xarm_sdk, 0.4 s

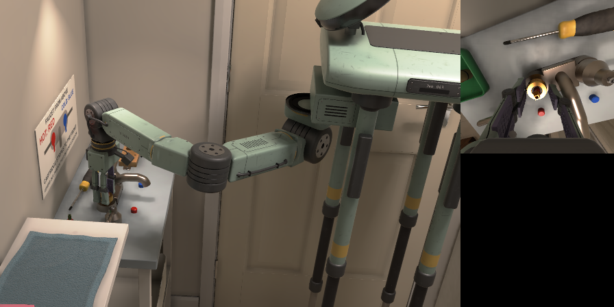R 759 84 49, 0 0 -100, -23 -97 0, 42. Camera 331 1394 954, 6 -87 -49, -99 -10 6
arm.set_servo_cartesian([759.0, 83.9, 48.5, 179.9, 0.1, -13.3])
arm.set_gripper_position(298)

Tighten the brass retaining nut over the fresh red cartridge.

arm.set_servo_cartesian([759.0, 84.1, 48.5, 179.9, 0.1, 28.8])
